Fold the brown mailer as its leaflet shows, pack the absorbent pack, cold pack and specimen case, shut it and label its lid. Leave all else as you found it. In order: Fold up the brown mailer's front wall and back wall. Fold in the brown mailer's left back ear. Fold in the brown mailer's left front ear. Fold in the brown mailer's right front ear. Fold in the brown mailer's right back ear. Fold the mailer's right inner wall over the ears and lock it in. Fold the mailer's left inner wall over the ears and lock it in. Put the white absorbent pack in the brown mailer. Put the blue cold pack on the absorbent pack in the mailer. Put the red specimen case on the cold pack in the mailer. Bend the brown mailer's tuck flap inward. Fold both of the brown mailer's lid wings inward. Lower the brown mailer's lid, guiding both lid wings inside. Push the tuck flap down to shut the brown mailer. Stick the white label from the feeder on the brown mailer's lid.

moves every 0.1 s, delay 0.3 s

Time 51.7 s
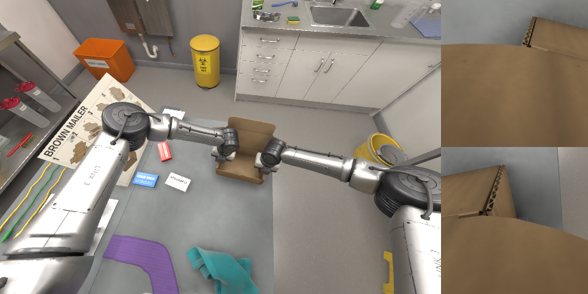C561 R549670313500600500597500475009e604586265 L500667325481598505595520476017e440581308

L500507499500499501508
L500510499
L499514499
L499518499
L499520498500499502508
L499518497500499502508
L499515497
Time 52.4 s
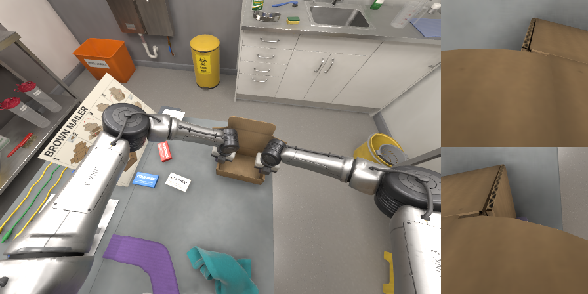C561 R549670313500600500597500475009e604586265 L500669325481598505595519476020e440583308

L500515497
hold
hold
R501500498500500500500
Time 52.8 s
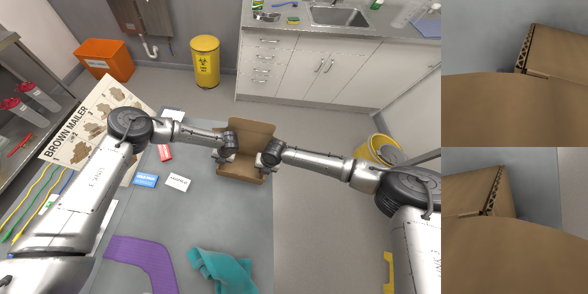C561 R550671313500600500597500475009e605586265 L500671326481598505595520476020e441584307

L499513497
hold
hold
hold
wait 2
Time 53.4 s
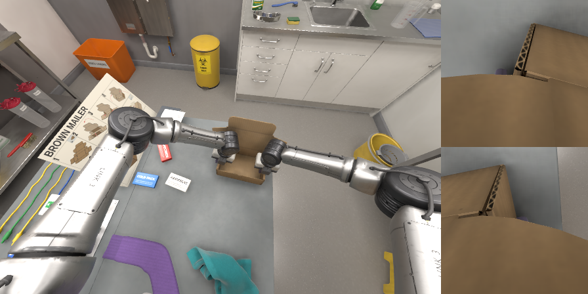C561 R550670313500600500597500475009e605586265 L500671325480598505595520477020e441585307

hold
R501501498500500500518 L499512497500500501510
L499509497499500501507
L499505497
L499499497500500500500
L500490497499500499500
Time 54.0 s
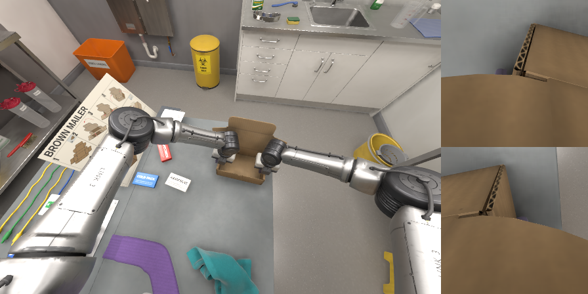C561 R550670313500600500597500475011e605586265 L500671325480598505595521476020e441584307

L501476497498500495500
R499499500 L502462498498500491500
R498492501 L500457498498501491500e475474502
R498481501 L496459496498505492540e476474501
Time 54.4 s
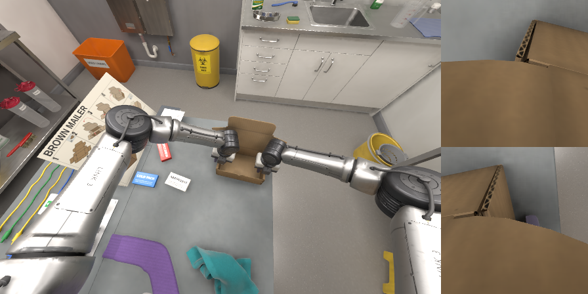C561 R550670312500600500597500475027e605586265 L500666325482598504595518476027e438581308

R500469501 L482472489498520495540
R501461500499499500500 L466486481498535498540
R505458497499494500500e512474494 L455495477498542499540
R511462495500487500500e516474490 L454498476498544499540
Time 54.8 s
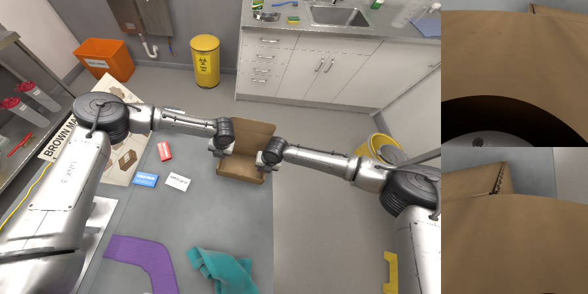C561 R550662312500600500597500475027e606581265 L497650322494600503593507464027e426571308

R522471492500477500500e520479485 L455499477498545499540e454491486
R530482488499468500500e523485480 L456503476498545499539e455493483
R531488489500465500500e515492488 L456507477498545500500e459495483
R529491492500464500473 L457514477498545500500e463499482
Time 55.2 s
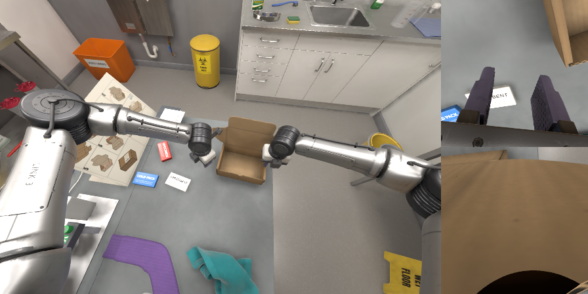C561 R554646310500600500600500494027e613571260 L478648313497600503553504415052e406567304

R527492496500464500500 L458519478498545500500e463508480
R525493499500464500500 L462522479498542500500e463515478
R522495502500464500500 L473522485498529501500e477516485
R520494504500463500500 L487517493499515501500
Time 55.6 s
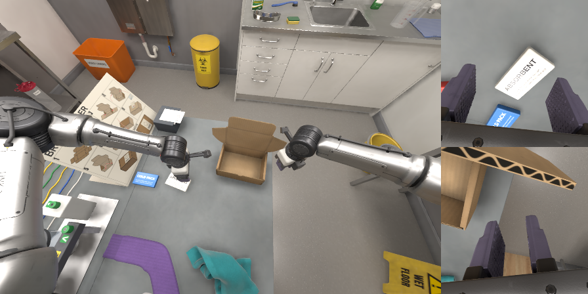C561 R567643307500600500589500545025e621568252 L460654303500600502490502401082e389568296

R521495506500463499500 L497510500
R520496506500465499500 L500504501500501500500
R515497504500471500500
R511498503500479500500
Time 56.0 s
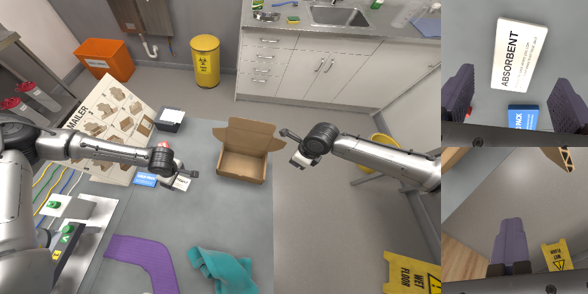C561 R576640308500600500554500584000e625567248 L453661299500600500463500407082e383573292

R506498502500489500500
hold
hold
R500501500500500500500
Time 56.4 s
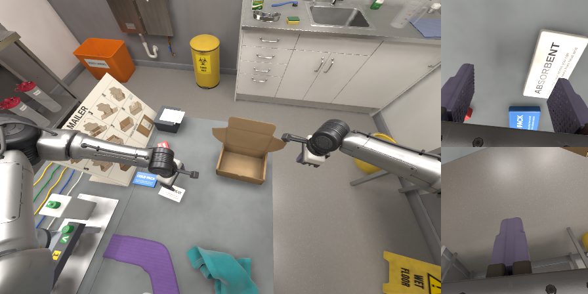C561 R581639310500600500525500597000e626567246 L453661299500600500463500407082e383573292

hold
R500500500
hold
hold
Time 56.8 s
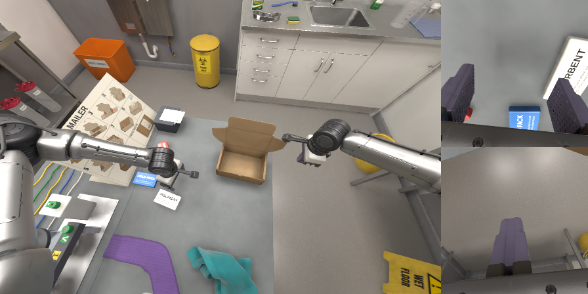C561 R581639310500600500525500597000e626567246 L453661299500600500463500407082e383573292

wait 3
L497500494
L494500487e489506492
L489500478500499500500e481512485
L487500473
L486500471
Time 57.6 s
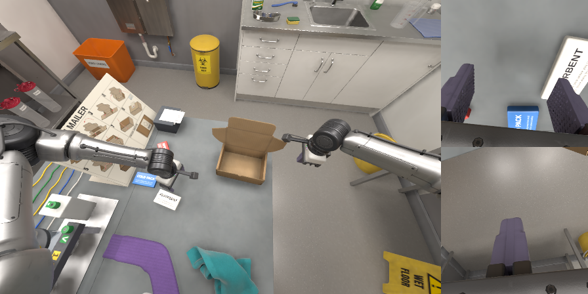C561 R581639310500600500525500597000e626567246 L452661297500600500463500407082e381574290

L486500472
L488501477500499500500
R500500500 L491501483
L496500491
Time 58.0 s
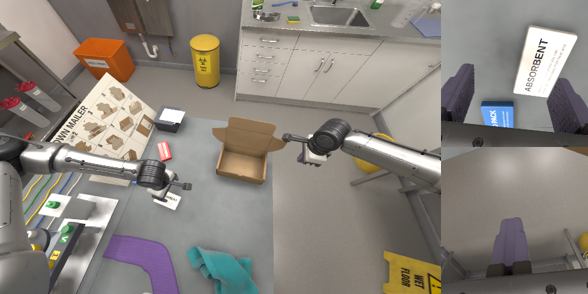C561 R581639310500600500525500597000e626567246 L446660285500600501464500407082e373577284

hold
hold
hold
L500506500
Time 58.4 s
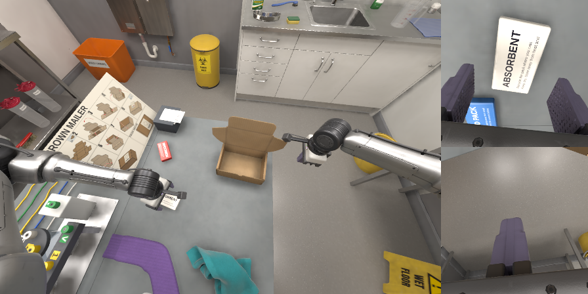C561 R581639310500600500525500597000e626567246 L443661281500600501464500407082e370577281

L500513500e500509500
L500521500e501518498
L499525500
L499522500
L500516500
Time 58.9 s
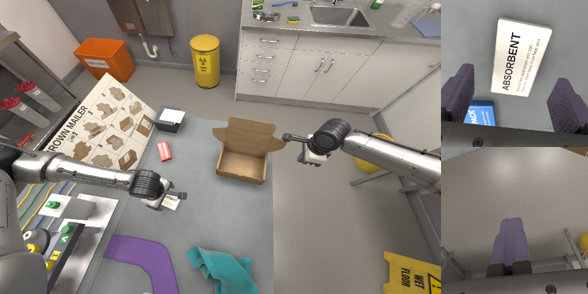C561 R581638310500600500525500597000e626567246 L443664281500600501464500407082e371581281

L500508500500499500500
hold
hold
L500500500500500500473
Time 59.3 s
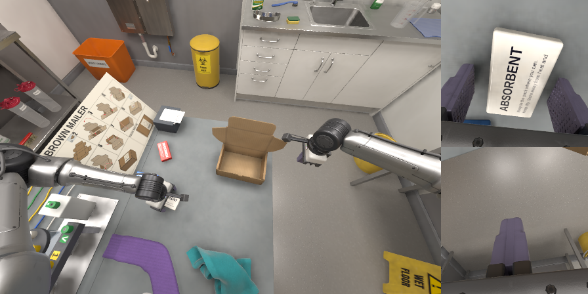C561 R581639310500600500525500597000e626567246 L443673281500600500464500407082e373586281

hold
hold
hold
hold
hold
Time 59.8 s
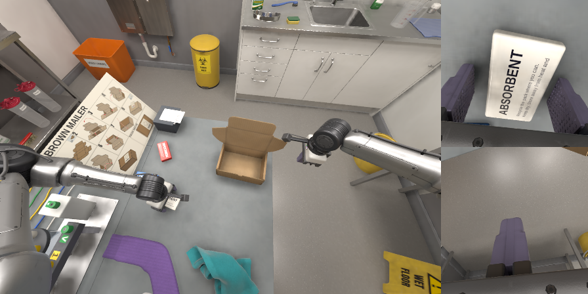C561 R581639310500600500525500597000e626567246 L443673281500600500465500406079e373586281

hold
hold
hold
L500500500500500500497
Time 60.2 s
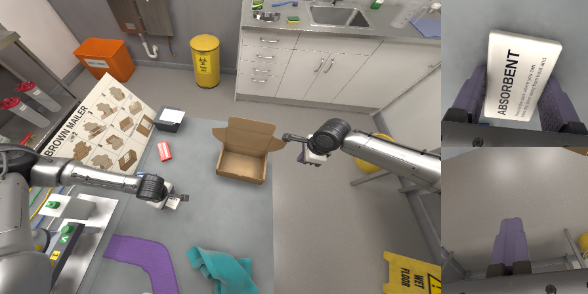C561 R581639310500600500525500597000e626567246 L443673281500600500465500406057e373586281

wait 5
L500490500
L503480502
L517470508
L534466515500499500500
L548464521500498500500e536487533
L554466524500497500500e545485536
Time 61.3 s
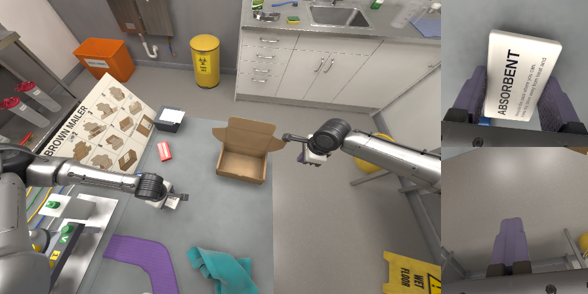C561 R581639310500600500525500597000e626567246 L444667281500600500465500406057e373583283

L558472526500497500500e551488535
L561479527500498500500e556491532
L563489527500498500500e558498527
L564495528500497500500e560502522
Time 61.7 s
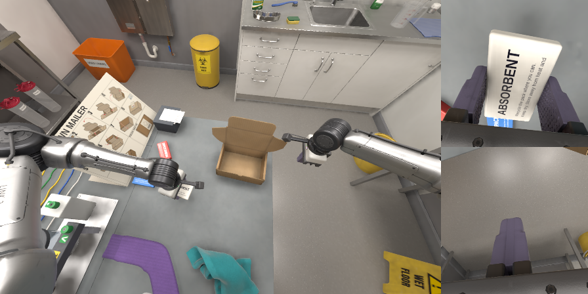C561 R581639310500600500525500597000e626567246 L465653290500600500468500405057e391577297

L564501528500497500500e561505517
L564502528500498499500e561506512
L564503528501498499500e563505508
Re500499500 L562503527501497499500
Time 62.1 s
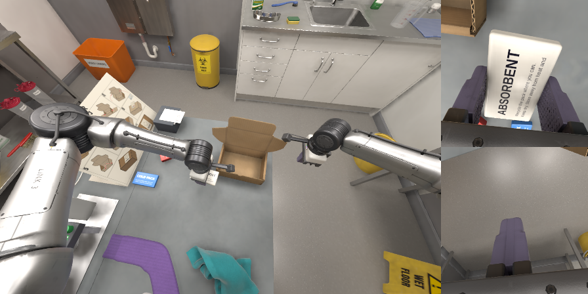C561 R581639310500600500525500597000e626567246 L491648301499600500472500404057e417578306

L551503523
L537502517
L518503510
L504502503501499500500
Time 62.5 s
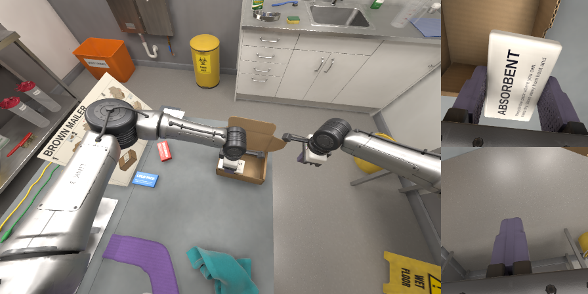C561 R581638310500600500525500597000e626566247 L518649312500600500476500403057e442579308

L499501501
L499500501500500500500
hold
hold
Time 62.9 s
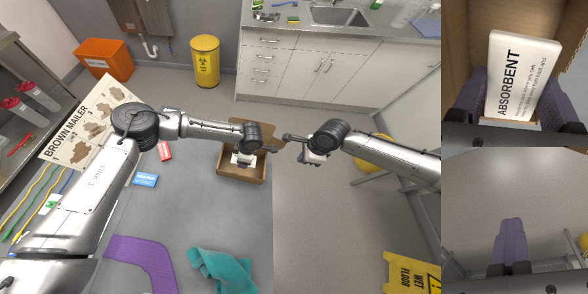C561 R581639310500600500525500597000e626566247 L525650316500600500477500403057e447581308

L500509503
L501518505
L501529505
L501536505
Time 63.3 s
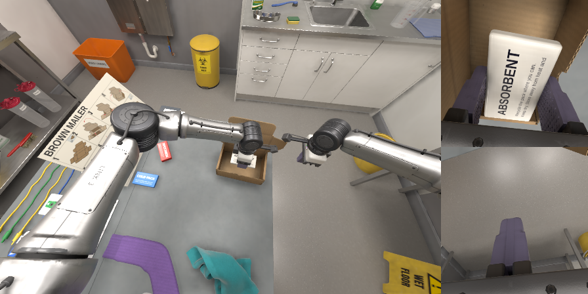C561 R581639310500600500525500597000e626566246 L525650316500600500476500403057e447581307

L500539502
L501535500
L500524500
L500513501500500500513
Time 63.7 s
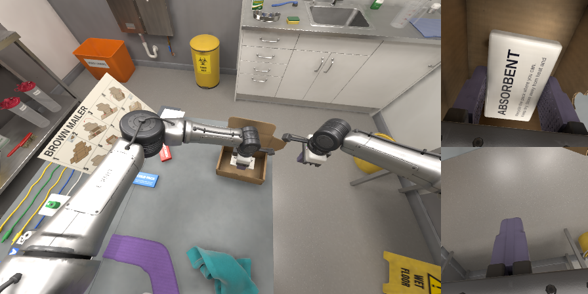C561 R581639310500600500525500597000e626566246 L526663318500600500476500403057e450590305

L500505501
hold
hold
hold
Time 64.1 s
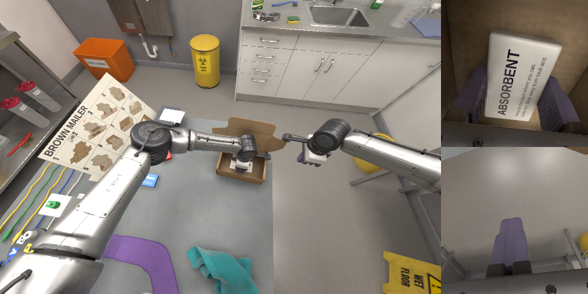C561 R581639310500600500525500597000e626566246 L526672318500600500476500403057e451595304

hold
hold
hold
hold
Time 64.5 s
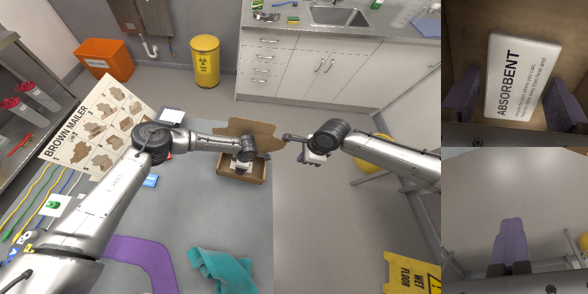C561 R581639310500600500525500597000e626566246 L526672318500600500476500403070e451595304

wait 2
L500499499
hold
L500500500
hold
L501499500
L501491500e501490503
L500482500e498484505
L498470500e493481506
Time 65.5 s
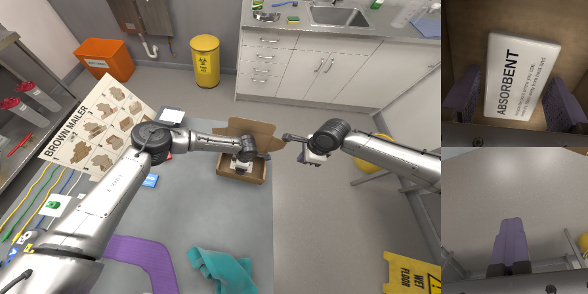C561 R581639310500600500525500597000e626566246 L526672318500600500476500403070e451595304

L494463499500500500512
L480464497
L463472494500499500500
L449480492
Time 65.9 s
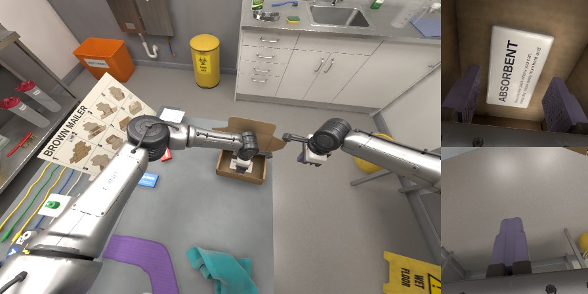C561 R581638310500600500525500597000e626566246 L525662318500600500476500403070e449587306

L441486490e440485499
L437489490e440485495
L437491490500499501500
L436494489
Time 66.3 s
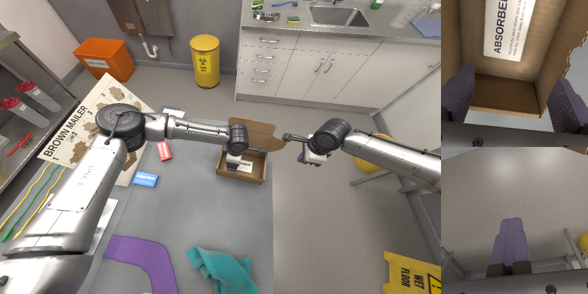C561 R581638310500600500525500597000e626566246 L509651315500600501477501403082e428580308

L436496489499499500500
L435499489499499500500
L436501489e441494470
L437502489e447493467
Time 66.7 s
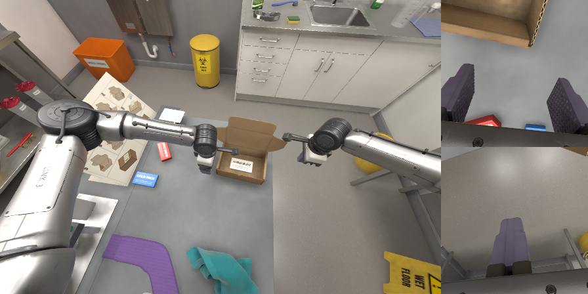C561 R581638310500600500525500597000e626566246 L482647311500600501478501402082e402575302

L438504489500499500500
L438509489
L438514489
L440519490499499501500
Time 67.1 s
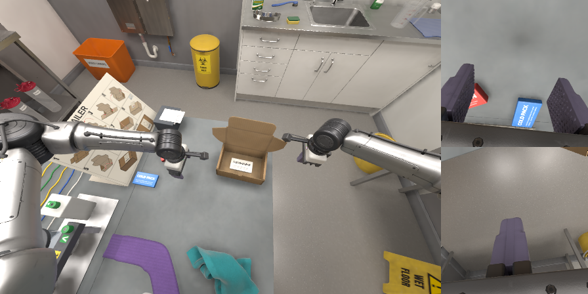C561 R581639310500600500525500597000e626567246 L455648307500600501479501402082e377574288

L445522491
L462522493500499500500
L480518496
L494511499
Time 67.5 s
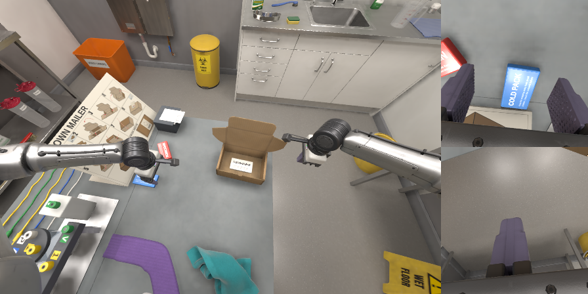C561 R581639310500600500525500597000e626566246 L429655302500600500480500402082e360575269

hold
hold
hold
L500505500
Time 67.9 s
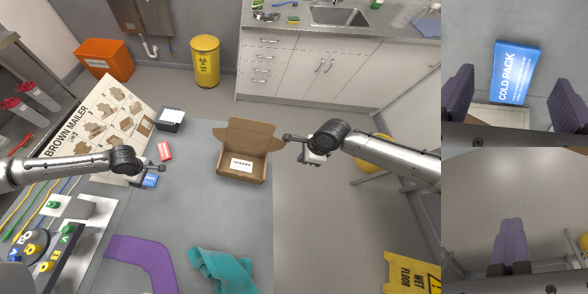C561 R581639310500600500525500597000e626566246 L421661301500600500481500402082e358576266

L500512500
L501520500e506503509
L501525500
L501522500
L500517499
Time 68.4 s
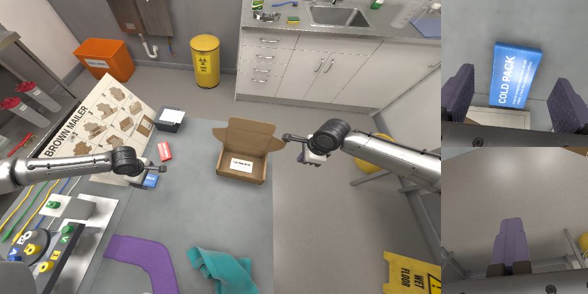C561 R581639310500600500525500597000e626566246 L421664301500600500481500402082e359578268

L500508500
hold
hold
L500500500500499500473
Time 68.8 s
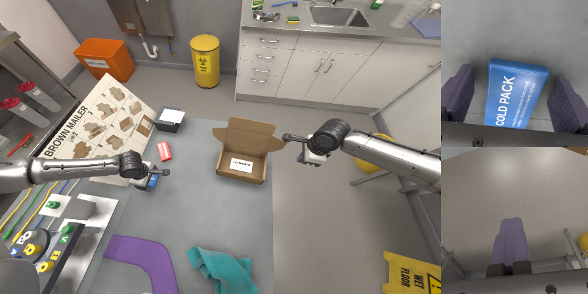C561 R581639310500600500525500597000e626566247 L422673301500600500481500402082e362580271

hold
L500500500500500500500
hold
hold
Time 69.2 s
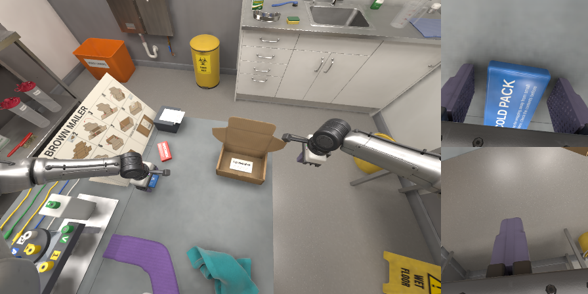C561 R581639310500600500525500597000e626566247 L422673301500600500482500402078e362580271

hold
hold
hold
L500491500500500500496
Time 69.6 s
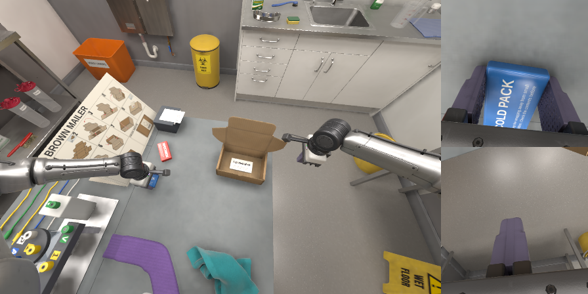C561 R581639310500600500525500597000e626566246 L422673301500600500481500402058e362580271

L503481501
L517473503
L534470504
L550469507500501500500
L557472507e533494538
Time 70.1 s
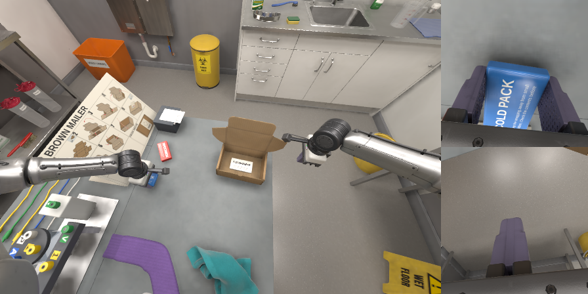C561 R581639310500600500525500597000e626566247 L424666301500600500481500402058e361578270

L560474508500501500500e539492541
L561476508500501500500e544494540
L562481508500501500500e550498538
L563487507500501500500e553499535
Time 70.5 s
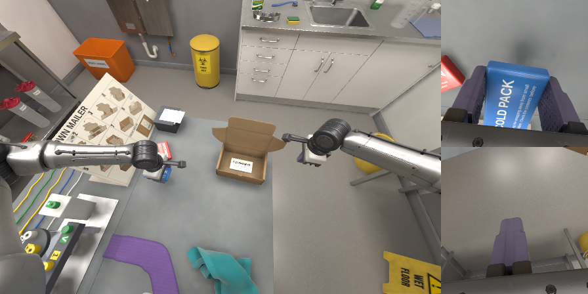C561 R581639310500600500525500597000e626566247 L447654304500600500480500402058e374576285

L565494508e558503532
L566499509500501500500e562505528
L566502508e563506523
L565502508e562507517
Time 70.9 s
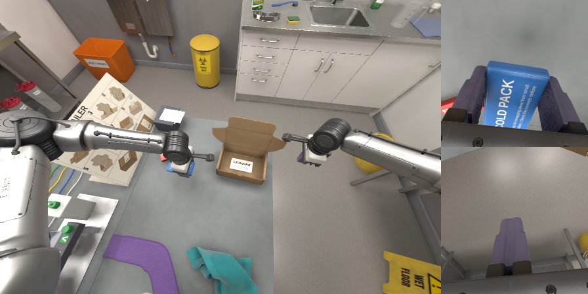C561 R581639310500600500525500597000e626566246 L474648307500600500479500402058e397575300

L565502508500501499500e562507512
L565501508e563505508
L565502508501501500500
L563502508501501500500
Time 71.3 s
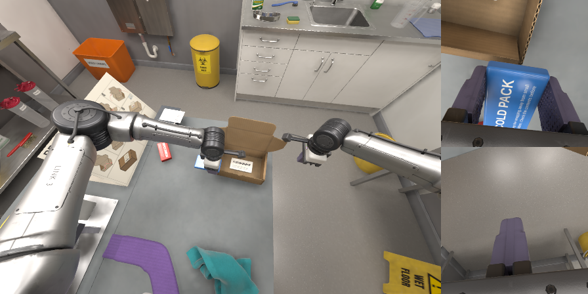C561 R581639310500600500525500597000e626566247 L502649310499600500478500402058e424578308

L552500507
L537501506
L518500504
L505500501
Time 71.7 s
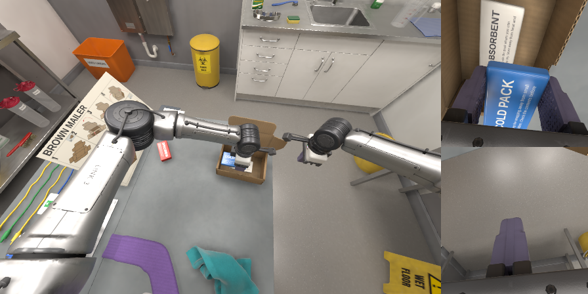C561 R581638310500600500525500597000e626566246 L528648313499600500477500403058e449580307

hold
hold
hold
L500500500500501500500
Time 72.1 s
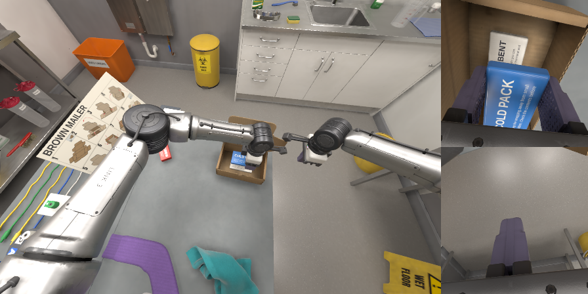C561 R581638310500600500525500597000e626566246 L533649314500600500477500403058e454581306

L500504502
L501511504
L501520505
L501528506e508513496
L501533505
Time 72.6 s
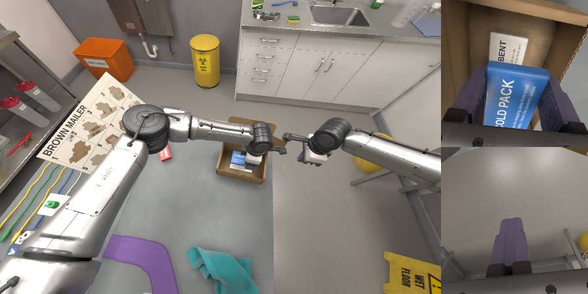C561 R581638310500600500525500597000e626566246 L533650314500600500476500403058e454583306

L501532502
L500526500
L499516500
L500507500500500500512
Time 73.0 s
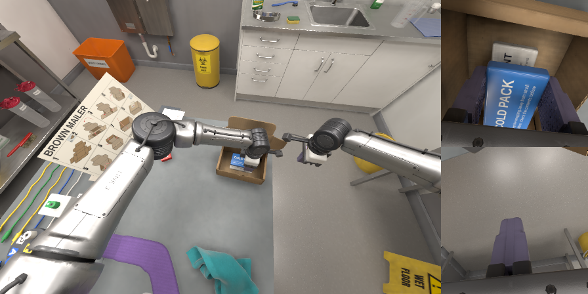C561 R581638310500600500525500597000e626566246 L533663316500600500476500403058e457590304

hold
L500500500
hold
hold
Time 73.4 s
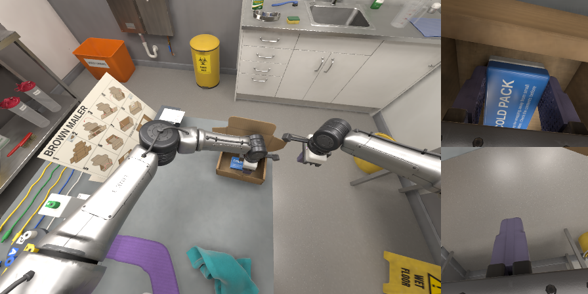C561 R581638310500600500525500597000e626566246 L533669316500600500476500403058e458593303

L500500500
hold
hold
L500491500
